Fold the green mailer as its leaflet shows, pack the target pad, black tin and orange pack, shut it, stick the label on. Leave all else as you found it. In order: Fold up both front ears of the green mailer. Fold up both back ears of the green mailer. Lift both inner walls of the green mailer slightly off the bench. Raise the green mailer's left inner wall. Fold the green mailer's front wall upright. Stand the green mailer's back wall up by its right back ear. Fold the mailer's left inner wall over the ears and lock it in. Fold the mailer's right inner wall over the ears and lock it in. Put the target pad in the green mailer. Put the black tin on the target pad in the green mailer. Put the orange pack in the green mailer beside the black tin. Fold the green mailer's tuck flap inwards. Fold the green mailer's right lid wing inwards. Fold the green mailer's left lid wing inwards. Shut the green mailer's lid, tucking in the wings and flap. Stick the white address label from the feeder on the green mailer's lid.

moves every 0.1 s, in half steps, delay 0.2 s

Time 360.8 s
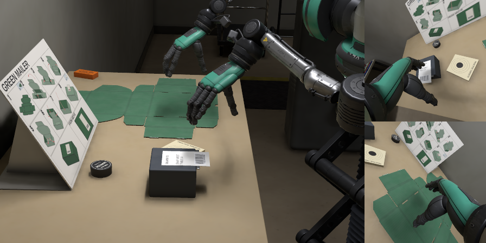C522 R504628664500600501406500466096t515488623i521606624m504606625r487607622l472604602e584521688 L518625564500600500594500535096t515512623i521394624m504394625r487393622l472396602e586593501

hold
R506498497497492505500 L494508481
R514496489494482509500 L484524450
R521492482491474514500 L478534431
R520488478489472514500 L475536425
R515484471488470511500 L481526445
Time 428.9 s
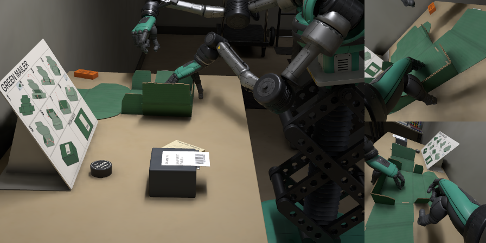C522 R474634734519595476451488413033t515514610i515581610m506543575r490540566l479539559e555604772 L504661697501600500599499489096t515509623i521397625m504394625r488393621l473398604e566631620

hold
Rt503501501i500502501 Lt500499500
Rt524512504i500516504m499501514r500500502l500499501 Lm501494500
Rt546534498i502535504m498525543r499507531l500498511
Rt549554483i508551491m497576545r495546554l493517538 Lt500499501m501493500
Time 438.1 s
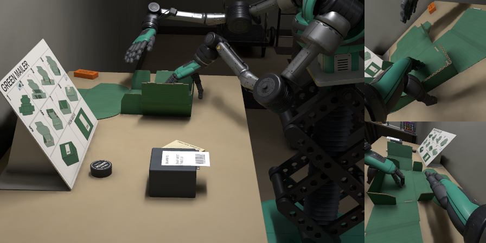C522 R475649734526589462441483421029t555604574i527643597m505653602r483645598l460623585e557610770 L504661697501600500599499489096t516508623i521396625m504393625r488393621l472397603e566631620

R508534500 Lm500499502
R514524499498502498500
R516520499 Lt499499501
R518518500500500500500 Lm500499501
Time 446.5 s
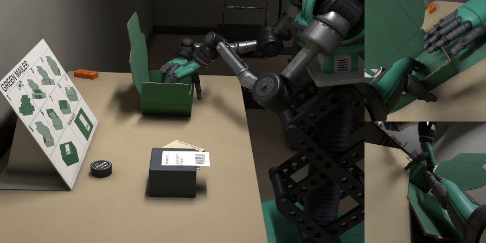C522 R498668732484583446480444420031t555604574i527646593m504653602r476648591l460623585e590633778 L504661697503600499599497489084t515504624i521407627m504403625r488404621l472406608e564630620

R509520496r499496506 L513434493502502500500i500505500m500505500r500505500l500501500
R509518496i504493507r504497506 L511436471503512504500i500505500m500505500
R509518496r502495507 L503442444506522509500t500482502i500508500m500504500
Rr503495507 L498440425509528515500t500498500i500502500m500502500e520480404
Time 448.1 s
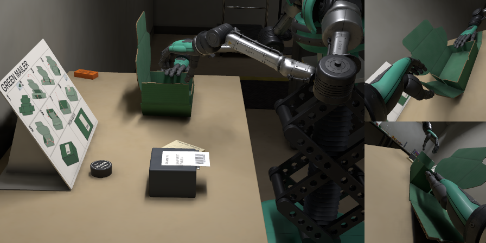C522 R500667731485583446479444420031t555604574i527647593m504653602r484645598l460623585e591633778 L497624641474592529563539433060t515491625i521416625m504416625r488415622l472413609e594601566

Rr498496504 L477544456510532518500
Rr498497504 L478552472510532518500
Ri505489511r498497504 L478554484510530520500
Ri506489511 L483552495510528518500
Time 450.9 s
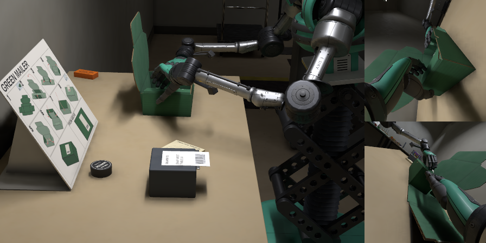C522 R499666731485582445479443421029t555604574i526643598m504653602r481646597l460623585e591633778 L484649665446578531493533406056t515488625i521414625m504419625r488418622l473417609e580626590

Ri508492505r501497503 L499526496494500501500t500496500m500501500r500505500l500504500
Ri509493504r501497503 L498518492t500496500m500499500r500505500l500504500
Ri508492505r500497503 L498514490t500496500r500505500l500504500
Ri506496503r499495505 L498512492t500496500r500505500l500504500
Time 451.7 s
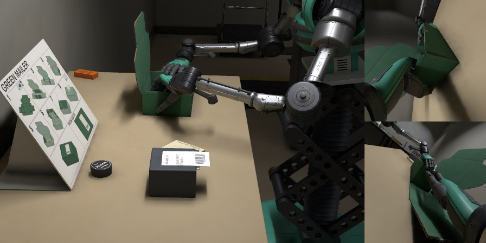C522 R500668731485583446479444420029t555604574i530644594m504653602r483646596l460623585e591633778 L484656663446579529492530405046t515479625i521415625m504421625r488427622l472427609e581627591

Rr499494506 L496504493t500496500m500501500r500501500l500505500
Ri501492510r499494506 L496502493504498499500t500496500m500501500l500505500e503496495
L498502492504498499500t499496500m500501500r500501500l500501500
Ri501491510r499494507 L496502493504498499500t499496500m500501500
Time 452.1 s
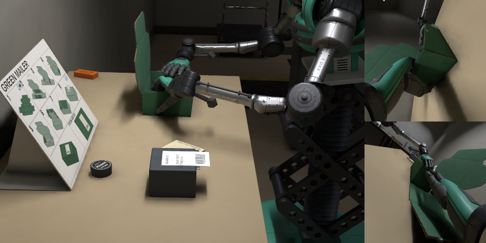C522 R500667731485583446480444420030t555604574i529645594m504653602r483645597l460623585e591633778 L484657662446578532492533406042t516474625i521415625m504419625r488424622l472432610e582627591

L497502494t500492498i500506500m500503499r500499499l501489499
Ri502491509 Lt503476491i499515499m500508498r500500499
Ri503491510r498495506 Lt505463481i499524497m500514497r500505499
Ri503491510 Lt505464480i499522496m500513497r500506499l500498500
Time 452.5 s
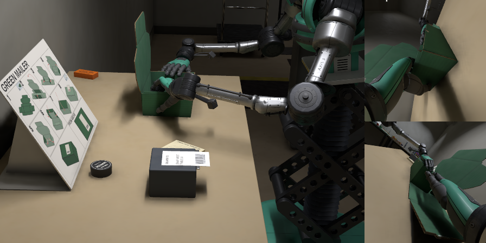C522 R500667731484583446480444420029t555604574i527644596m504653602r483645597l460623585e591633778 L484657661446577533493535407035t515468624i521417625m504420625r488423622l472426609e582627590

Lt506467482i500520495m500515496r500507499l500504500
Ri504491509r498495505 Li500518495r500508499
Rr497496504 Lt508468482m501513496
Rr497495505 Lt508467482m501511497r501507499l500503500
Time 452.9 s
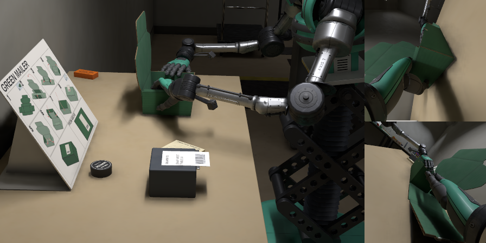C522 R500667731484583446480444420029t555604574i526644596m504653602r483645597l460623585e591633778 L484657660446578532494535406015t513459621i521430624m504428624r487426621l473423609e582627590

Ri504492509 Lr501508498l500503500
Ri504491509
Ri505491509 L502500508498502500500
Ri505491510 L500508508488502500500
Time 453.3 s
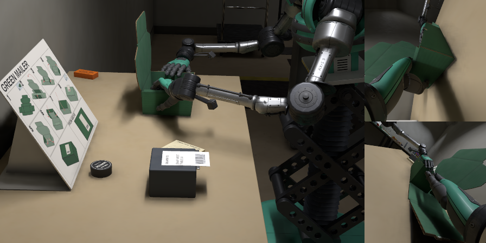C522 R500667731484583446480444420029t555604574i526644596m504653602r483645598l460623585e591633778 L484657660446578532494534406014t514459621i521431624m505429624r488427621l473425609e582627590

L500514510482500502500
L502518512478500502500t507470482l499503500
Ri504492509r496496504 L502524512480502500500t507470483i499514496m500511497r500507499l499504500
L503530514484502499500m500510497r500506499l500504500
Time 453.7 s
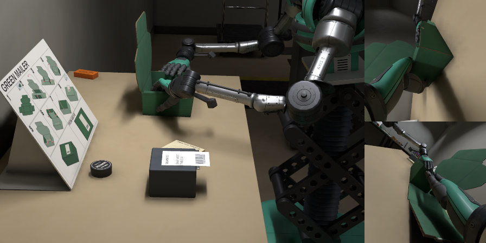C522 R500667731484583446480444420030t555604574i527645595m504653602r483644598l460623585e591633778 L484659659445580523493523403006t515455620i521435623m505432624r488430621l473426609e580625589

Ri505491510 L502538512487500498500t506469481i499514496m500508498r500504500
Rr497497503 L502546512t507468480l500503500
Ri505490511 L502550512i500514495r500504499
Ri505489511 Lr500505499
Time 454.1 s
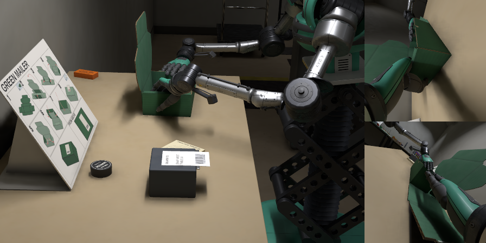C522 R500667731484583446480444420030t555604574i526646594m504653602r482644599l460623585e591633778 L484659659444582515493514401003t513453620i520436623m504434623r488432621l472429609e578624589

Rr498498502 Ll501503500
hold
Ri505490509
hold
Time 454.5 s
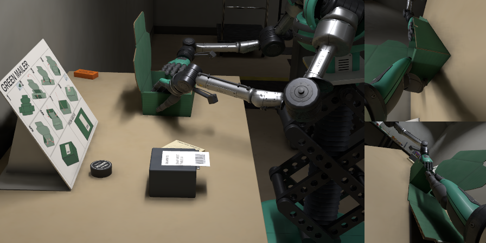C522 R500667731484583446480444420029t555604574i526643597m504653602r481645597l460623585e591633778 L484660659445582515494514401003t511453620i520436623m504434624r487432621l472429609e578624589

Rr499497504
Ri506492508
L500540510t505483492i500507498m500504499r500503500l500501500
Rr499497504 L499526506t500499500i500501500m500501500r500501500l500499500
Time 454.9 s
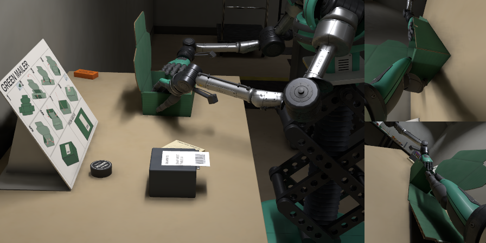C522 R501667731484583446480444420028t555604574i526641598m504653602r482646597l460623585e591633778 L484660659445582515494514401003t511453620i520437623m504434624r487432621l472429609e578624589

Rr499496504 L497514505t500501500i500499500m500499500r500499500
Ri506492509 L496500501t501501500i500498500m500498500r500498500l500498500
Rr497495505 L496492503496502499500t501501499i500498500m500497500r500497500l500497500
L500490508490502490500t500501499i500497500m500497500r500497500l500497500
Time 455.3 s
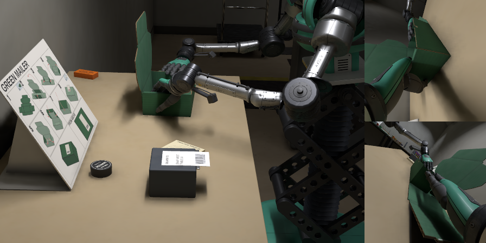C522 R500667731484583446480444420029t555604574i527643597m504653602r484646596l460623585e591633778 L484660660446583515493513401007t511456621i520435624m504433624r487432621l472429609e578624589

Ri505491509r496496504 L504490509486500482500t501517502i500490501m500491501r500492500l500492500
L506492511486500480500t503529503i501483502m500486501r500487500l501491500
R503516495r495496504 L506494511488500478500t504534502i501480501m500482501r500484500l500486500
R500508488i505490509 L506496511487500476500t502525501i501480500m500481500r500482500l500487498
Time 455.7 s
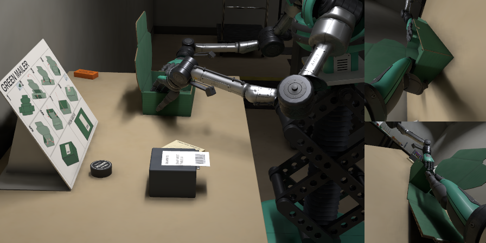C522 R500667731484583446480444420029t555604574i527644597m504653602r484645597l460623585e591633778 L485658660454589509493506400025t512467622i520427624m504426625r487425621l472422609e572621591

R499494486i505491509r495496504 L506496509488502478500t501518500i500481500m500482500r500485500l500487496
R500472488 L506496509488502478500i500489500m500489500r500489500l500491496
R501456494504502499500i503496504 L504502507490500482500t500506500i500497500m500497500r500496500l499493497
R500446500500504502500i499502498r501502498 L503518504i500503500m500502500r500501500l499497499
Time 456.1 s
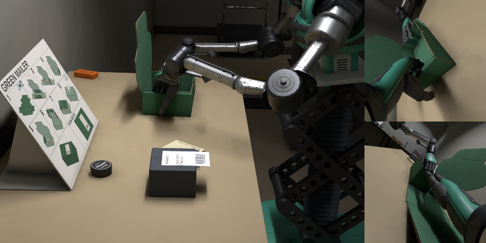C522 R500665729485584448480446419026t555604574i530637603m504653602r480642600l460622585e591633778 L487657662470595500493498400083t515499624i521400626m504402625r487403622l473406608e565619595

R498444519498510500500i496506494r503504497 L502530502i500503500
R492440542496516501500i496508492r503504497 L502534500i500503500
R490436563494520501500e519482535 L502526500m500501500
R488432572494520499500 L502526500
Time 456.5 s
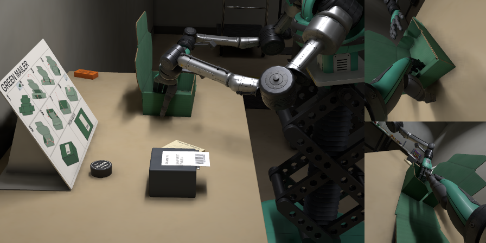C522 R499653732482584448475445420027t555604574i529639601m504653602r481644598l460622585e594631782 L487661663475597498493496400086t515503624i521402626m504402625r487402622l472402606e564619597

R487436568494518499500
R487446558496516501500 Li502502500
R490462541498510500500 L498522498i503501500
R494482520498504500500
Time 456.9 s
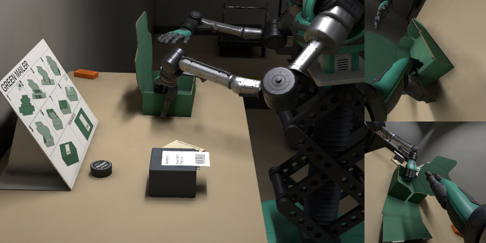C522 R497639746474581448464442427029t555604574i527643597m504653602r482645598l460622585e597627789 L488661663475597500492498400085t515503624i519403625m504403625r487403622l472402606e565620597

hold
Li503502501
hold
hold
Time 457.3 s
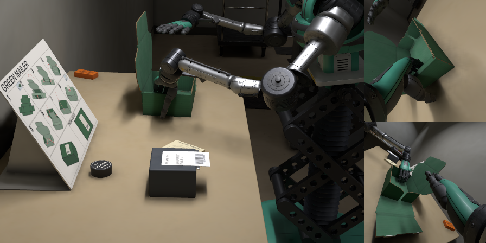C522 R496635750472581448462441429029t555604574i527643597m504653602r482645598l460622585e597626790 L487661663475597501492499400086t515503624i520403625m504403625r487403622l472402606e565620597

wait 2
Li503502501
R498500500
hold
R498502500
Rr500502498
Rt511492504i499496505m500498502
Rt523467520i497484515m500487511r501498502l501499502 Li503503501
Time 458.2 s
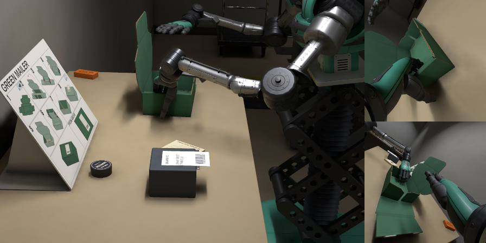C522 R496635750472581448462441429029t555604574i527643597m504653602r482645598l460622585e597626790 L487661663475597501493499400085t515503624i521403625m504403625r487403622l472402606e565620597

Rt514438538i495474521m500473518r503485514l504495507
Rt479416544i496474518m500461518r504472519l508488513
Rt441416529i497484510m500471512r504473516l509486513
Ri499487506m500482505r502482508l506491508
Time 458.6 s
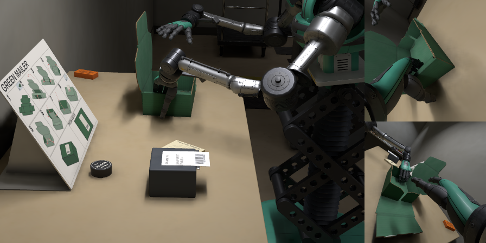C522 R496635750472581448462441429062t571544613i523619618m504625621r485629613l464617592e597626790 L487661663475597501493499400085t515503624i521403626m504403625r487403622l472402606e565620597

Rt469472498m500493501r501489503l504494504
Rt489490497l502496503
hold
hold
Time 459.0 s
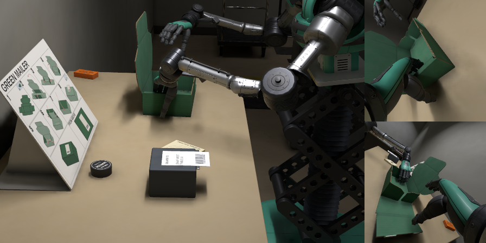C522 R496635750472581448462441429096t519490624i521606624m504607625r487608621l471605602e597626790 L487661663475597501493499400085t515503624i521403626m504403625r487403622l472402606e565620597

Rt499500500
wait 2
Li502503500
hold
Rt500507501i499494501m500498500r500497500l500498501
R497512505496502501500t500513501i499487501m500492500r500491500l500494503
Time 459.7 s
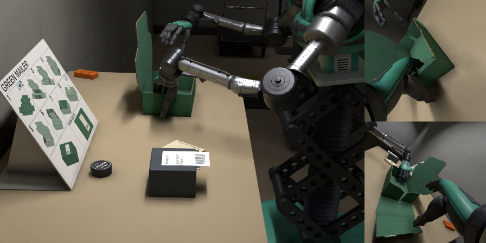C522 R496635750472581448462441429096t515488623i522606624m504607625r487607621l472604602e597626790 L487661663475597501493499400085t515503624i521403625m504403625r487403622l472402606e565620597

R498526511493504504500t499516501i500485501m500488500r500487500l500492504
R500536518489504504500t499513500i500487500m500488500r500487500
R499540525487504507500t500506500i500494500m500488500r500487500l501495502
R499542525485504509500t500502500i500499500m500494500r500494500l501492503
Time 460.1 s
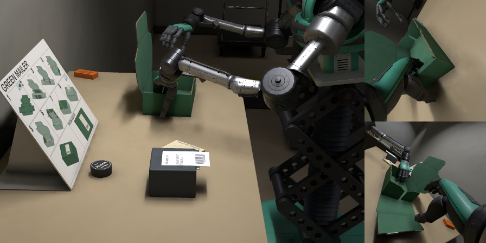C522 R496639752469577445462436433072t515504624i521589625m504595625r487593621l472596606e599629788 L487661663475597501493499400085t515503624i521403625m504403625r487403622l472402606e565620597

R501546526485506509500t501512500i500494500m500498500r500496500l500492502 Li503503501
R500544522485506509500t500503500i500498500m500498500
R500542518487504509500t500503500i500498500
R498534513489504506500t500496500m500496500
